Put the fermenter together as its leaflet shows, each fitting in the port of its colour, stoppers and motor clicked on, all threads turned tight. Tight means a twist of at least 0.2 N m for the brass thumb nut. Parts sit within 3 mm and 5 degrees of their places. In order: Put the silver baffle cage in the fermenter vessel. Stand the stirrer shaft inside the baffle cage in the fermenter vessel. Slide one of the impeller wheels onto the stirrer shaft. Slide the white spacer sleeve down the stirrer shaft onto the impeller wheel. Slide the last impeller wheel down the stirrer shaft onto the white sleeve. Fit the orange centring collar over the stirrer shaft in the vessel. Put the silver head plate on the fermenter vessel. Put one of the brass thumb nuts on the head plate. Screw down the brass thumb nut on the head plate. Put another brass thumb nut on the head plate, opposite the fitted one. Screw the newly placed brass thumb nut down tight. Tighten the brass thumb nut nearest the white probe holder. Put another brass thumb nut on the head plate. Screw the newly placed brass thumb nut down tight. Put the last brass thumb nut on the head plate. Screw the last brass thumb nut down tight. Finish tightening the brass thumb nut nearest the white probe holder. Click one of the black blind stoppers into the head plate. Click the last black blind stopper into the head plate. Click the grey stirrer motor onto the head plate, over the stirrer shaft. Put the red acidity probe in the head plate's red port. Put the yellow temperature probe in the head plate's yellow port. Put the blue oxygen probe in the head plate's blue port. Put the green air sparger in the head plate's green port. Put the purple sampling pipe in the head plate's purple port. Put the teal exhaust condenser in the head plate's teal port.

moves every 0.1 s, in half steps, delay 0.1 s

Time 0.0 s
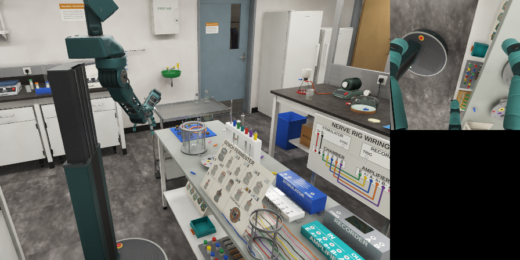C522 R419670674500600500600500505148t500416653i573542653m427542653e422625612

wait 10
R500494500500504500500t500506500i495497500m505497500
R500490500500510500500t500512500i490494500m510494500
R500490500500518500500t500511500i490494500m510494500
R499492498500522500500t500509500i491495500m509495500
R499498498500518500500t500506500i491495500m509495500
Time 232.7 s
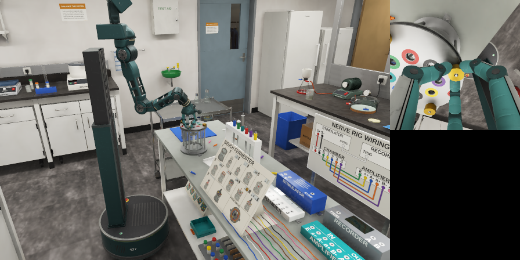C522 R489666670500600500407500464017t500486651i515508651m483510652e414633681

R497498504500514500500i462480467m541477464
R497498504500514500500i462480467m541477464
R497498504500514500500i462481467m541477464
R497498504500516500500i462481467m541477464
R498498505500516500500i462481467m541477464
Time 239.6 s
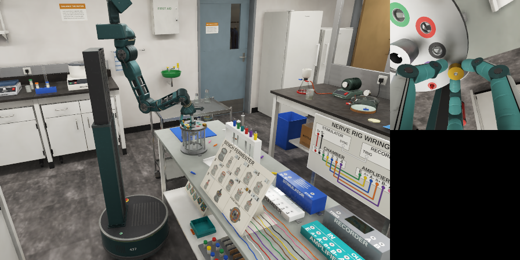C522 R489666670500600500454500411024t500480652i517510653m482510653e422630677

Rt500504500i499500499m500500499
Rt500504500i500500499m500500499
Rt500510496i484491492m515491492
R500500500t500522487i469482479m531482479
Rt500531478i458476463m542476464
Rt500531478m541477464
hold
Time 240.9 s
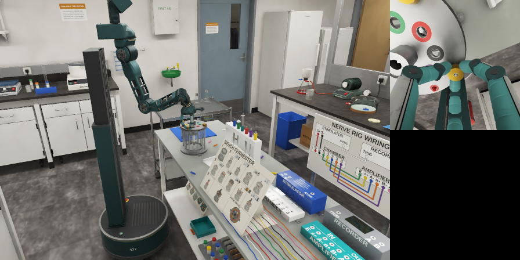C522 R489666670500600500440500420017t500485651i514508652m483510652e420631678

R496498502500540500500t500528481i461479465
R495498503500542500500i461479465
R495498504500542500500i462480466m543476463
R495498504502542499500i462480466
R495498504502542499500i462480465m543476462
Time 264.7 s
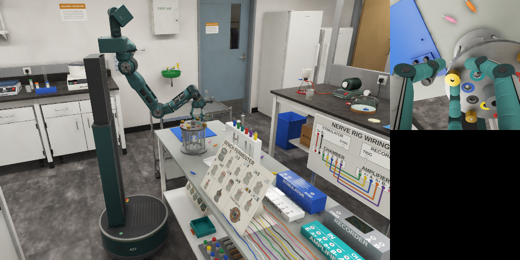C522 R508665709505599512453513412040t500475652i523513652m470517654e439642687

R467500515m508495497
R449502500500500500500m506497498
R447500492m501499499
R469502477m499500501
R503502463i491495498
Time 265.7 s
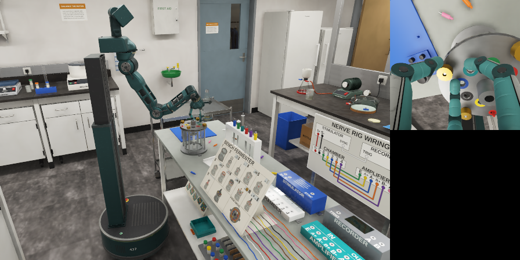C522 R507665705505599511454513412036t500473653i522513653m477513653e438643685

R519498549t500501500
R494498538m505497498
R467502515t500499500m509495497
R449504500
R447500492m501499500
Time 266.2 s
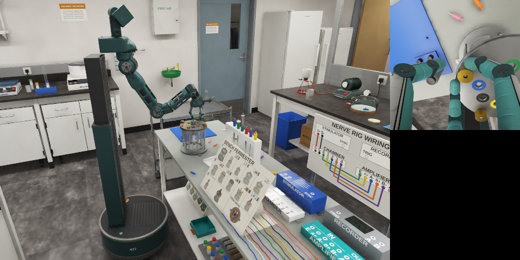C522 R503665711507599511454513412039t500474652i527516654m478513652e435645688

R468502475i495497498
R501500464i491495497
R526500457
R535502461i499499499
R536502487
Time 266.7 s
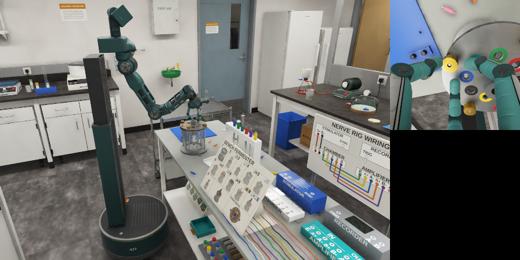C522 R503665704506599512454513412039t500468654i522513652m478513652e435644684

R531502519t500507498i501500500
R527498543t500505499
R519498549t500501500
R494500538
R468502517m509495498
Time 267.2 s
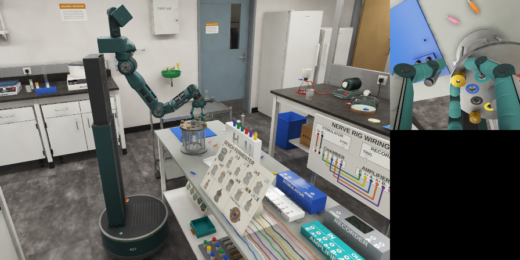C522 R507665711506599511454513412038t500475652i522513652m474515654e439642688

R450502502t500499500
R447500492m501499499
R468502475m499500500
R501500464i491495498
R524500458i493496498
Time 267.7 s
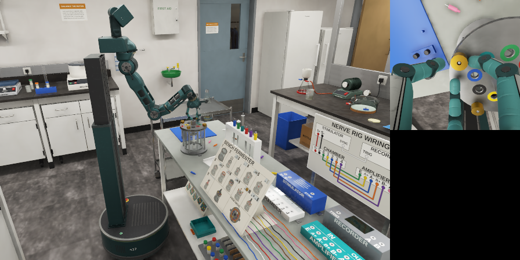C522 R500665706506599511454513412037t500474652i524514652m478513652e433646686

R532502460i498499500
R535502486
R531502519t500507499i501501501
R527498543t500505499
R519498549t500501500
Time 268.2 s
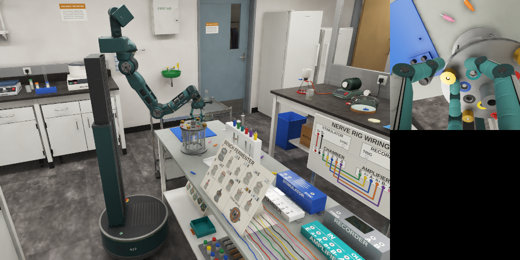C522 R507665706505599511454512412039t500474652i523513653m472516654e439642686

R496500537
R468502517m508495498
R450502502
R447500492m501499500
R468502475i495497498
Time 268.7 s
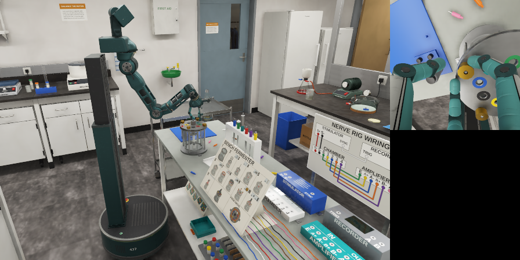C522 R501665710507599511454513412041t500474652i531518655m478513652e433646688

R501500464i491495497
R524500458i493496498
R530502461i498499500
R525504493
R508502527t500507498i501501500
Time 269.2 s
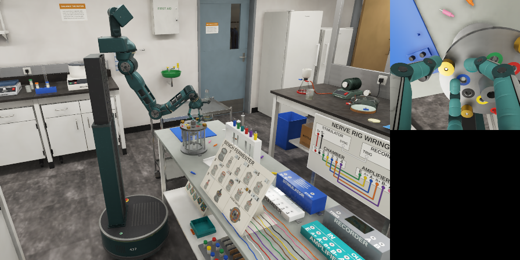C522 R504665704506599511454513412037t500470653i522513652m478513653e436644684

R498498529t500505498
R496498515t500501500
hold
hold
Rt500499500
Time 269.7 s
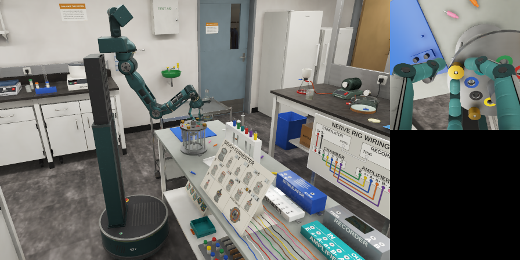C522 R504665708506599511453513412035t500474653i523513652m478513653e436644686

hold
hold
R500498500
hold
hold
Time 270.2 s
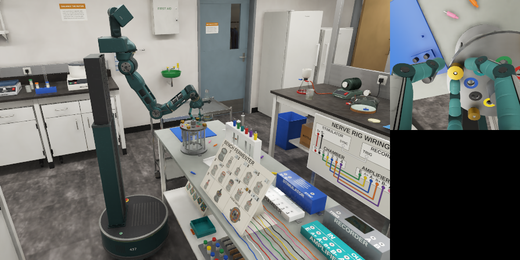C522 R504665708506599511453513412036t500473652i523513652m478513653e436644686

hold
R512502492
R522502490
R527500510
R523500531
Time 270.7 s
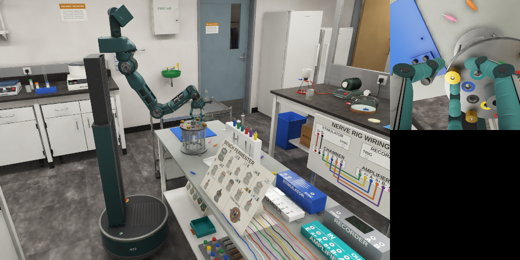C522 R507665707505599511453512412040t500473652i523513652m472516654e439643686

R497500530m506497498
R467502514m509495497
R447502501m507496497
R446500494m501499499
R470502479m499501501
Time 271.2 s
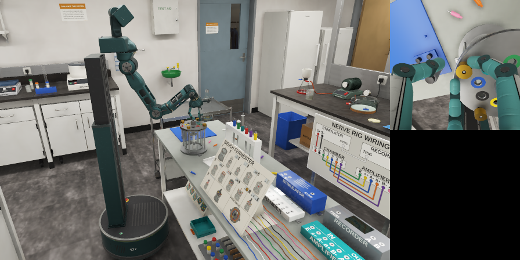C522 R500665710507599511454513412040t500473652i530517654m479512651e432646687

R503502463i492495498
R527500454i493496499
R534502460i498499500
R536502487498500501500t500505499
R530500521t500508498i501501500
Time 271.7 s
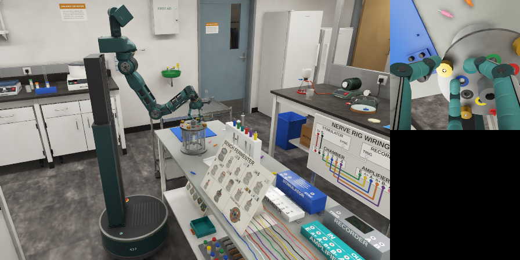C522 R505666703505599511454512412038t500470653i522512652m477513653e437644684

R525498543t500505499
R519500549t500501500
R496500537
R468502517t500499500m509495497
R450502502m507496498
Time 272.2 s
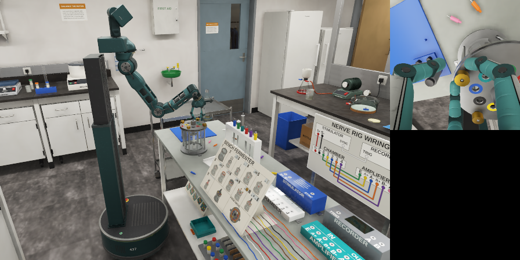C522 R505665711505599511454512412036t500474653i522513652m476514653e437644688

R447500492m502499499
R468502475m499500500
R501502464i492495498
R526500457
R535502461i499499500
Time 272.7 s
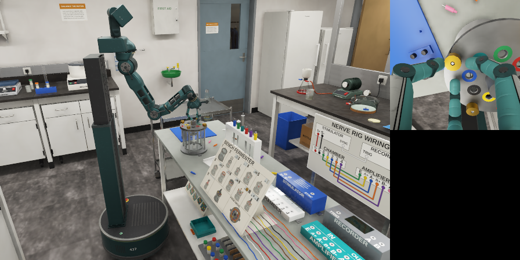C522 R501665705506599511454513412038t500470654i522513652m477513652e434645685

R536502487
R531502519t500508498
R526498541
R519498549t500501500
R495500540t500499500m505497499
